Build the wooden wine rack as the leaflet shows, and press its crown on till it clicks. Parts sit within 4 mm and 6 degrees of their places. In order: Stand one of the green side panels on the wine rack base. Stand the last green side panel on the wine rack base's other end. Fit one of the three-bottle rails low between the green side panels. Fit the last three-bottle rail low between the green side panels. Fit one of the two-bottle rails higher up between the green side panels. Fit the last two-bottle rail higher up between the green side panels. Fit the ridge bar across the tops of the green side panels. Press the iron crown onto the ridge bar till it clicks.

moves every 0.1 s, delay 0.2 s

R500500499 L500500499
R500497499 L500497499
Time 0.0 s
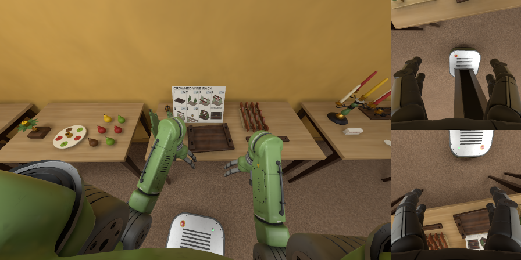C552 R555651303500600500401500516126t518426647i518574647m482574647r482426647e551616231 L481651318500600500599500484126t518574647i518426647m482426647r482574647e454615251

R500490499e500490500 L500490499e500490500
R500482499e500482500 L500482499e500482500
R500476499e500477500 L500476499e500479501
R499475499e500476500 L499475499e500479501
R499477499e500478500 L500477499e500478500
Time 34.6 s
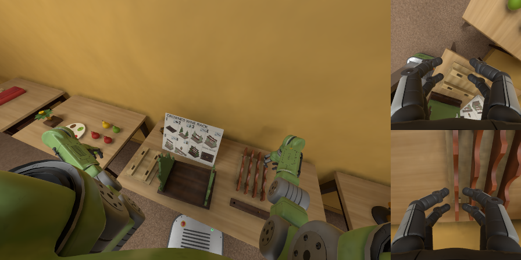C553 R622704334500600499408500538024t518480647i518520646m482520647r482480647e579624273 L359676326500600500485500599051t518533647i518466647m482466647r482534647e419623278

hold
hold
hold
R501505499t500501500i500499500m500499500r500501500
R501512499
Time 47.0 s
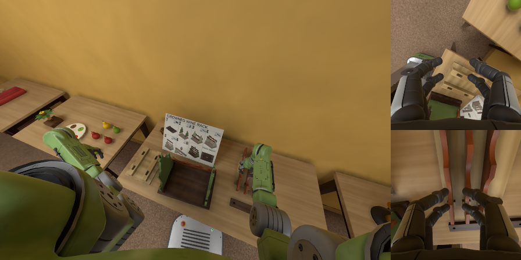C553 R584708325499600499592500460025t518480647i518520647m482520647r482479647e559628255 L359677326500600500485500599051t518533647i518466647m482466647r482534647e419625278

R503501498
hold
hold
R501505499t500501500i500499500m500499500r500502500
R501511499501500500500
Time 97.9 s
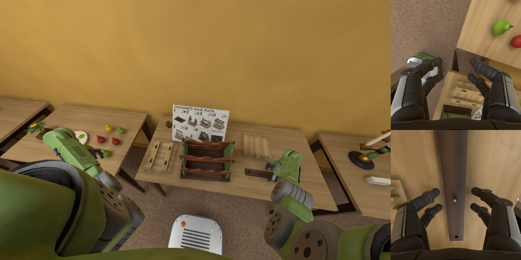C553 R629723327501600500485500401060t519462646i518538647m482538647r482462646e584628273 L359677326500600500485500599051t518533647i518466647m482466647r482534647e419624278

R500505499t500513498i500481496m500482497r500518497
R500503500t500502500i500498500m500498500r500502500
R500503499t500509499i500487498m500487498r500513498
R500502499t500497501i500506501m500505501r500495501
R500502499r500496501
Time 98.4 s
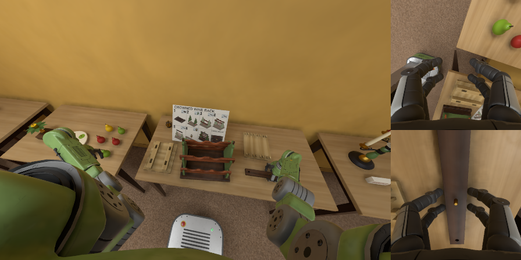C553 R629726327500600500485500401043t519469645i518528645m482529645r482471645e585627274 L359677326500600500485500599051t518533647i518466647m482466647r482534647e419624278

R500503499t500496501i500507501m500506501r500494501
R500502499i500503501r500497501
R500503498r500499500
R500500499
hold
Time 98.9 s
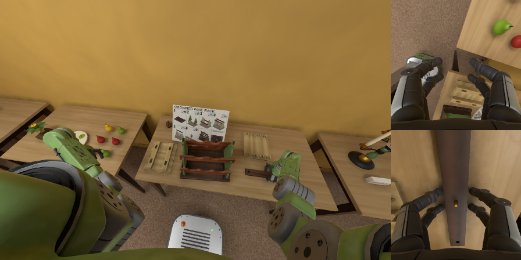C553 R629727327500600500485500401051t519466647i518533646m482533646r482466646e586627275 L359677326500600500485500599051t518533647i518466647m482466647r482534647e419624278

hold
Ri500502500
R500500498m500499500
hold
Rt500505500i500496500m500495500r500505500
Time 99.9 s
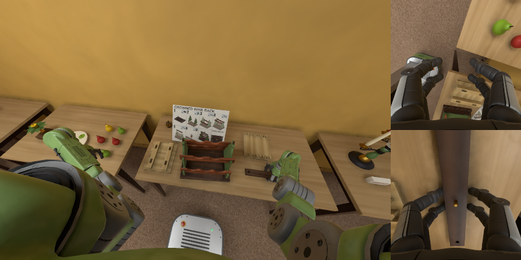C553 R629727327500600500485500401045t519471647i518531646m482530647r482470647e586627275 L359677326500600500485500599051t518533647i518466647m482466647r482534647e419624278

Rt500506499i500493499m500493499r500507499
Rt500522493i500472490m500472490r500528490
Rt500534485i500455477m500454477r500545476
Rt500537481i500449470m500449470r500550469
R500498499r500549471
R500492499r500548471
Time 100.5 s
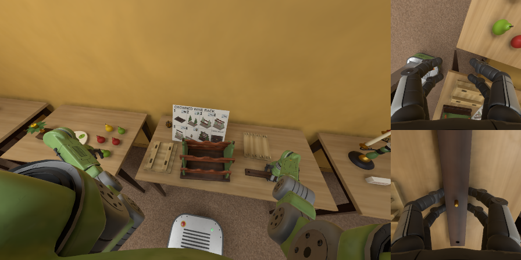C553 R629727327500600500485500401038t519474646i518528646m482528646r482474646e586627275 L359677326500600500485500599051t518533647i518466647m482466647r482534647e419624278

R501484499
R500478499
R500477499
R500480499
R500487499
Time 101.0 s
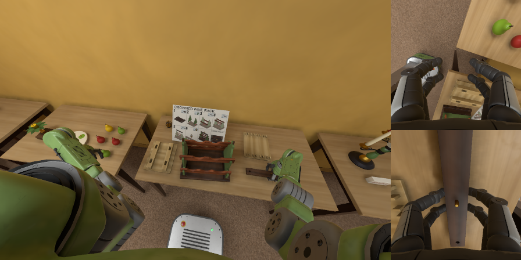C553 R628722327500600500485500401037t519475646i518528646m482528646r482475646e583628272 L359677326500600500485500599051t518533647i518466647m482466647r482534647e418624278

R500494500
hold
hold
hold
R498491501
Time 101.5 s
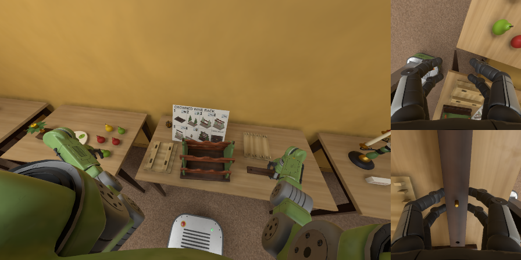C553 R628716327500600500485500401037t519475646i518528646m482528646r482475646e582627271 L359677326500600500485500599051t518533647i518466647m482466647r482534647e419624278

R495483505
R491473510
R487466514
R484460520
R483458523500499500500
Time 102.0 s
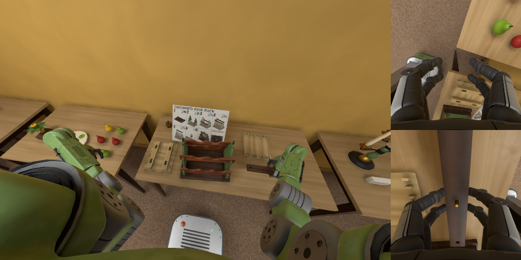C553 R626710330500600500485500401037t519475646i518528646m482528646r482475646e580626271 L359677326500600500485500599051t518533647i518466647m482466647r482534647e418624278

R482457525
R481457526500499501500
R480458527
R479459527
R476461525499499500500
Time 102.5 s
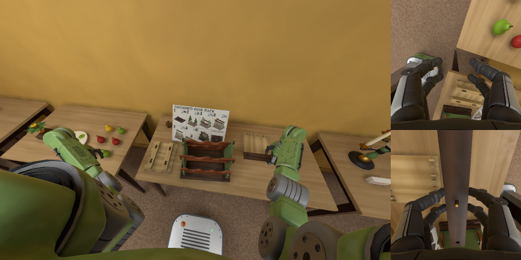C553 R617688342500600500486500401037t519475646i518528646m482528646r482475646e577620276 L359677326500600500485500599051t518533647i518466647m482466647r482534647e419624278

R473460524
R470462522500498501500
R467464519
R463466514
R459468510500499500500
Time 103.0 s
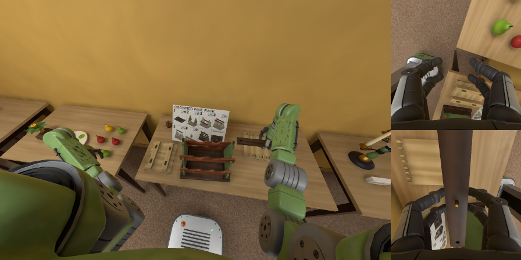C553 R605668355500600500488500401037t519475646i518528646m482528646r482475646e573609285 L359677326500600500485500599051t518533647i518466647m482466647r482534647e419624278

R456472504
R454475500500499500500
R452479496
R451482494499499501500e479490495 Le500501501
R451485491499499501500
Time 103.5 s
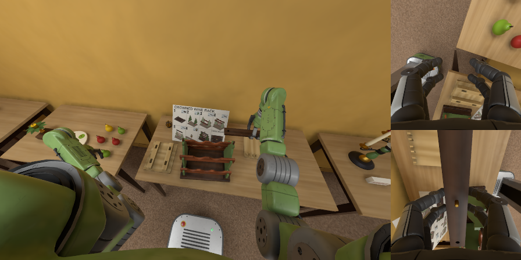C553 R580650361500600500490500401037t519475646i518528646m482528646r482475646e564603287 L359677326500600500485500599051t518533647i518466647m482466647r482534647e419624278

R451487490
R450489488500499501500
R450490487
R450492486499499500500
R450493486499499500500e480493493 Le500501501
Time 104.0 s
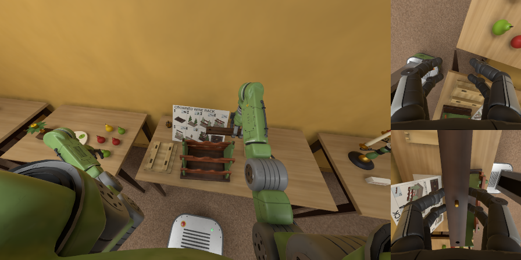C553 R556644358500600500491500400037t519475646i518528646m482528646r482475646e552601283 L359677326500600500485500599051t518533647i518466647m482466647r482534647e419625278

R452496486e482495494
R455497487500499501500e483499496
R464501489e486503498
R474504491e490503498
R486510494
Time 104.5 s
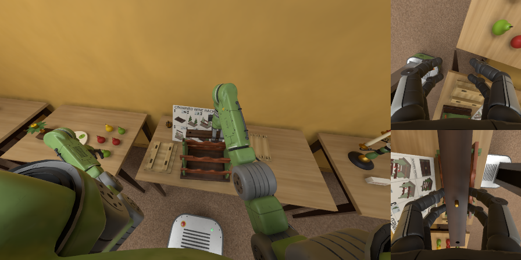C553 R526641351500600499493499400037t519475646i518528646m482528646r482475646e542600278 L360678326500600500485500599051t518533647i518466647m482466647r482534647e419626278

R496513497
R501509499
R502503499
hold
hold
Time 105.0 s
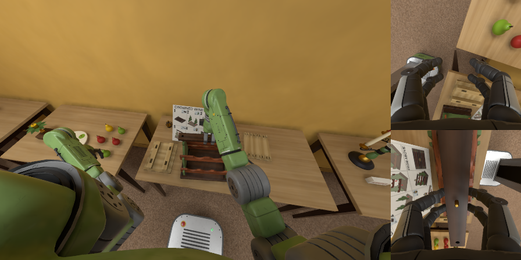C553 R518645349500600499493499400037t519475646i518528646m482528646r482475646e539603277 L360677326500600500485500599051t518533647i518466647m482466647r482534647e419625278

hold
hold
R502498498
hold
hold
hold
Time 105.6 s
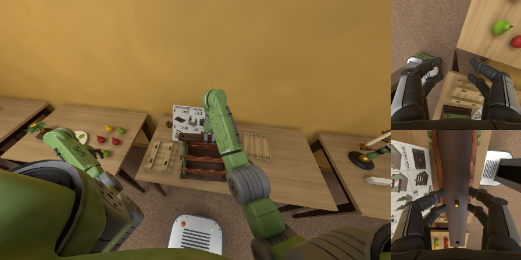C553 R519645348500600499493499400037t519475646i518528646m482528646r482475646e540603277 L360677326500600500485500599051t518533647i518466647m482466647r482534647e419625278

hold
R501501499
R501503499
R501503499
R501503498
R500502498
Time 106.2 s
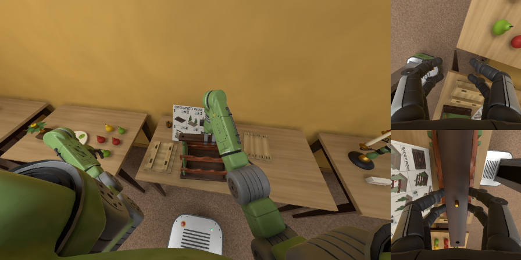C553 R519646349500600499493499400037t519475646i518528646m482528646r482475646e540603277 L360677326500600500485500599051t518533647i518466647m482466647r482534647e419625278

R500501499
R500500500500500499500
R501500500
R502500500
R503500499
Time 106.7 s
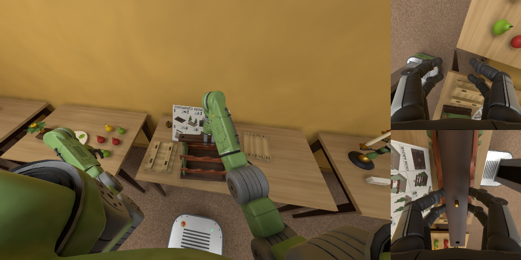C553 R518647349500600499493499400037t519475646i518528646m482528646r482475646e539604277 L360677326500600500485500599051t518533647i518466647m482466647r482534647e419625278

R503500498
R502500497
R501502497
R500503498
R500504499
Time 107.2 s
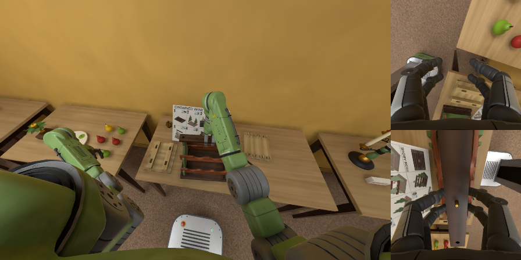C553 R519648349501600499493499400037t519475645i518528646m482528646r482475646e539605277 L360677326500600500485500599051t518533647i518466647m482466647r482534647e419625278

R500504499
R501505499
R501505498
R501504498
R501504499
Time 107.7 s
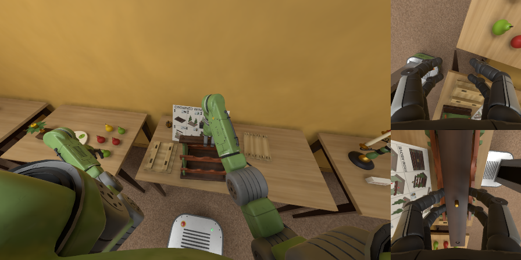C553 R519651349501600499493499400037t519475645i518528646m482528646r482475646e539606277 L360677326500600500485500599051t518533647i518466647m482466647r482534647e419625278

R501504499
R501504499
hold
R501502498
hold
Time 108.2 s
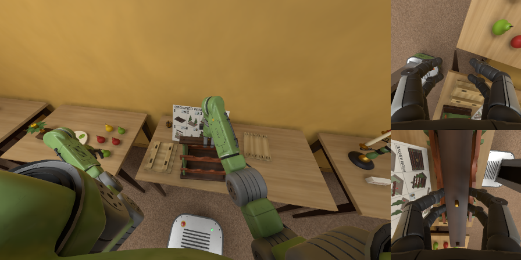C553 R519653349501600499493499400037t519475645i518528646m482528646r482475645e539608277 L360677326500600500485500599051t518533647i518466647m482466647r482534647e419625278

hold
Rt500521493i500469488m500468488r500529489 L507503504e502507502
R501501498t500502500i500496500m500496500r500503500 L515508509500499500500e506510503
Rt500499500i500501500m500501500r500499500 L523514516500496500500e511509504
Rt500499500i500501500m500501500r500499500 L530517522500494500500e514508505
Rt500499500i500501500m500501500r500499500 L536522525500492500500
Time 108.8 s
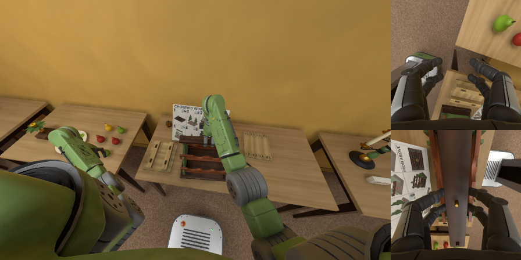C553 R519652349501600499493500400039t519474646i518529646m482529646r482474646e540607277 L364678329500600500483500599051t518533647i518466647m482466647r482534647e421626279

R501499499t500501500i500499500m500499500r500501500 L539524527500490500500
R501491499t500495500i500505500m500505500r500494500 L537523526501490500500
R501484498t500487500i500512500m500512500r500486500 L533520523501493500500
R505481497t500481500i500518500m500518500r500481500 L525515517501496500500
R511483496t500486500i500513500m500513500r500486500 L517510512
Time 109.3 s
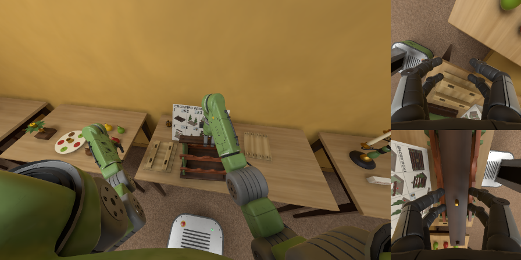C553 R519649349501600499493499400046t519470646i518532646m482532646r482470646e539606277 L382690343500600499468501595051t518533647i518466647m482466647r482534647e429631282

R522486494i500506500m500506500 L509504505
R533490493 L504500500
R544493491
R550495489
R552496488500500500500e518504490 L501499499e499499501
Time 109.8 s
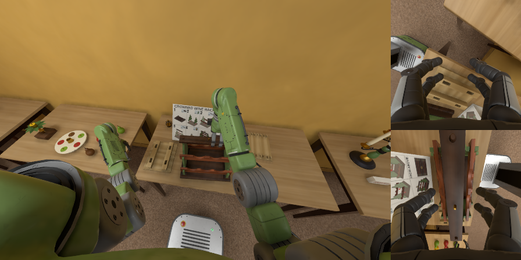C553 R528642347500600499493499400077t519454646i518547647m482547647r482454646e543601275 L388694348500600500466500594051t518533647i518466647m482466647r482534647e432632283

R552497488e518506491
R552499488e517506493 Le500498501
R551501487e516504492
R550505485e516508493 Le500498501
R550509484500500500500
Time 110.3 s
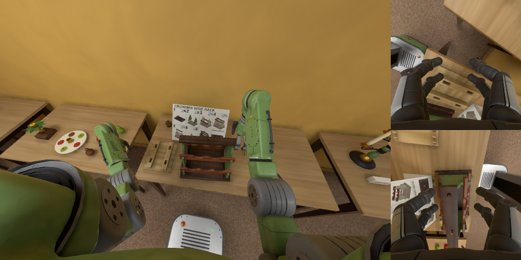C553 R557641341500600500493500400077t519454646i518547647m482546647r482454646e553603269 L388694348500600500466500594051t518533647i518466647m482466647r482534647e431632284

R548515483
R547519483
R545522482
R543524482
R539523484
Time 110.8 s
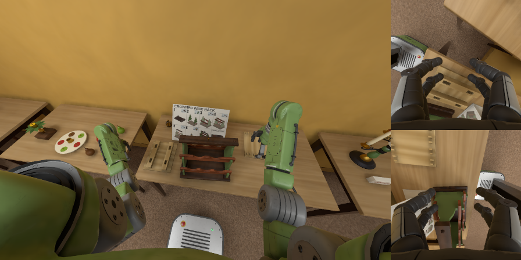C553 R581647334499600500493500400077t519454646i518547647m482546647r482454646e560608264 L388694348500600500466500594051t518533647i518466647m482466647r482534647e431632284

R534520486
R526514489
R519509492
R510504495
hold
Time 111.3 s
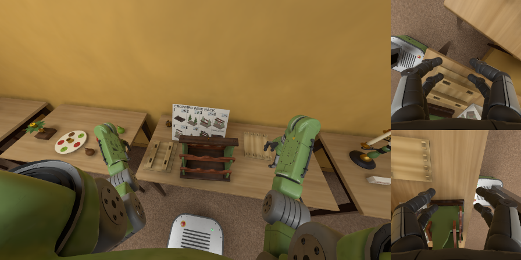C553 R601659326499600500493500400077t519454646i518547647m482546647r482454646e566615260 L388694348500600500466500594051t518533647i518466647m482466647r482534647e431632284

hold
hold
R500500499
B502501497
B510506489
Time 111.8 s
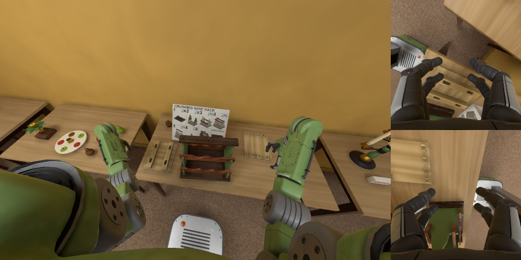C553 R603659325500600500493500400077t519454646i518547647m482546647r482454646e566615260 L388694348500600500466500594051t518533647i518466647m482466647r482534647e431632284

B520512478
B531518467
B539522458
B546525450
B550527446
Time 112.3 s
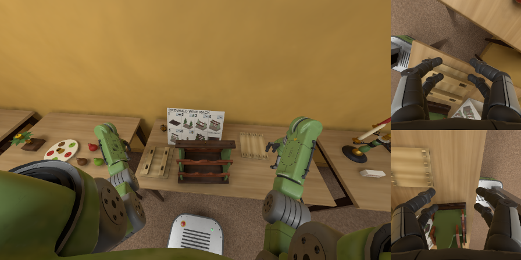C552 R602659327500600500493500400077t519454646i518547647m482546647r482454646e566615262 L388693349500600501466499594051t518533647i518466647m482466647r482534647e430632283

B552528444
B551527445
B547525448
B542522454
B534519463
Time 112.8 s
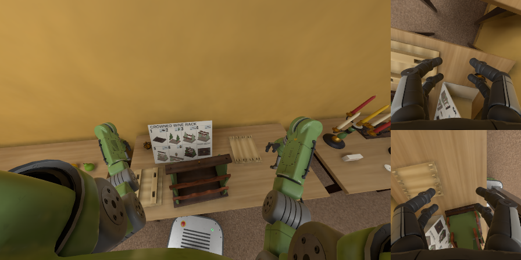C553 R603659325500600499493499400077t519454646i518547647m482546647r482454646e568615258 L389694348500600500466500594051t518533647i518466647m482466647r482534647e432631279

B524514473
B514508484
hold
hold
hold
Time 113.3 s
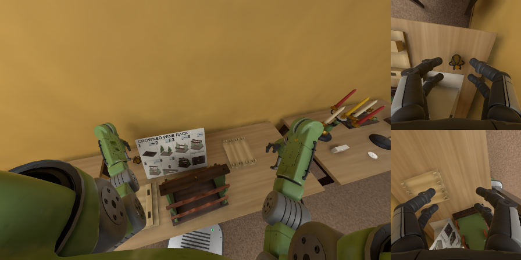C553 R603659324500600499493499400077t519454646i518547647m482546647r482454646e567615257 L389694346500600500466500594051t518533647i518466647m482466647r482534647e432632281

hold
hold
hold
hold
hold
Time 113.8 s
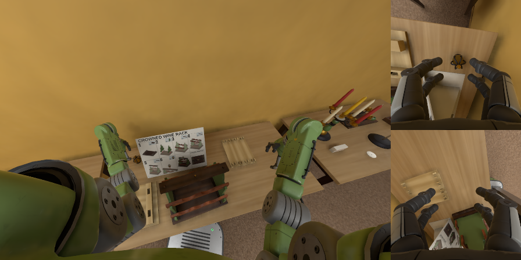C552 R603659326500600500493500400077t519454646i518547647m482546647r482454646e566615261 L388694348500600500466500594051t518533647i518466647m482466647r482534647e431632284

hold
hold
L504505500500500499500
L508512503501500498500
L511519506501499498500
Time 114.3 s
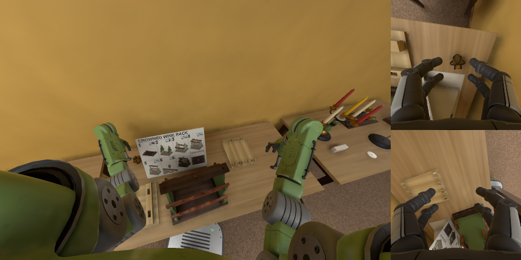C552 R603659325500600500493500400077t519454646i518547647m482546647r482454646e566615260 L388694348500600500466500594051t518533647i518466647m482466647r482534647e431632284

L512523507501498497500
L511520505501498497500
L508514503502499498500
L505507501
hold
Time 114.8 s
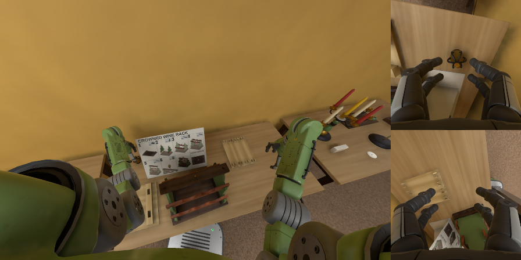C553 R603659325500600500493500400077t519454646i518547647m482546647r482454646e566615260 L394705351505600501464501593051t518533647i518466647m482466647r482534647e432633285

hold
hold
L500504499500498500500t500497500i500503500m500503500r500497500
L499509500500496500500t500495499i500506499m500506499r500494499
L499517500500495500500t500481495i500526493m500526493r500474493
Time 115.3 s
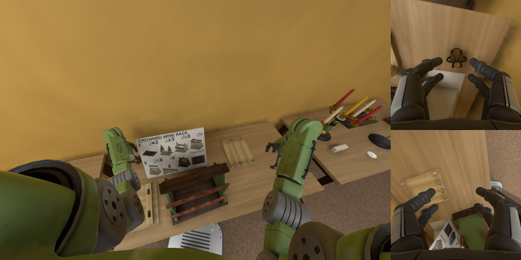C553 R603659325500600500493500400077t519454646i518547647m482546647r482454646e566615260 L395706352506600502463500593051t518533647i518466647m482466647r482534647e432634285

L499524499500496500500t500498500i500503500m500503500r500497500
L499528499500497500500
L500527499t500502502i500496503m500496503r500504503
L501521499i500503501m500503501r500497501
L501515499t500495500i500504500m500504500r500496500
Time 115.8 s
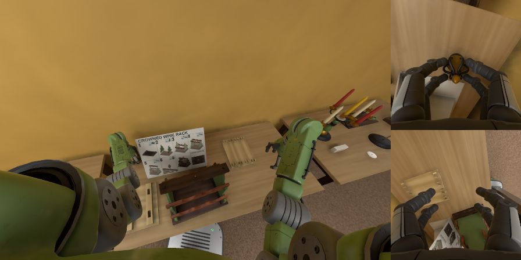C553 R603659325500600500493500400077t519454646i518547647m482546647r482454646e566615260 L394718352506600502457501590037t518527646i518475646m482475646r482526646e430634287

L500507499t500495500i500505500m500505500r500495500
L500501499t500495500i500499500m500505500r500500501
Lt500495500r500501500
Lt500494498i500510497m500510497r500490497
Lt500478490i500534485m500532484r500467484
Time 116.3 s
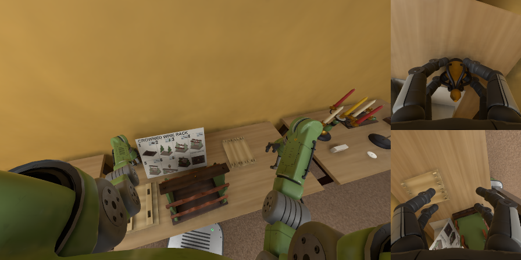C553 R603659325500600500493500400077t519454646i518547647m482546647r482454646e566615260 L394724352506600502457501590025t518521647i518479646m482479647r482521647e429634289

Lt500465479i500549467m500548466r500452467
Lt500462475i500549462m500549461r500451462
Lt499464476i500548463m500547463r500452464
Lt497467478m500547463r500452463
L501497499i500548463
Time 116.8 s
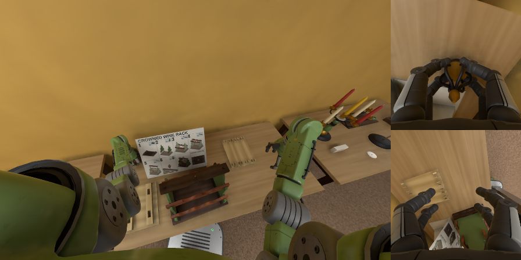C553 R603659325500600500493500400077t519454646i518547647m482546647r482454646e566615260 L394724352506600502457500590013t521513644i518484645m482485645r482516645e429634289

L500490499
L500480499
L500468496
L501459491
L501453483
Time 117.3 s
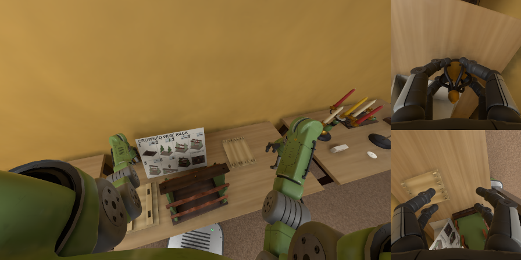C553 R603659325500600500493500400077t519454646i518547647m482546647r482454646e566615260 L394718351506600502457500590013t521513644i518484645m482485645r482516645e430634288

L503451476499501500500
L505451472499502500500
L507452472499502500500
L512452474499502500500
L518452477499503501500
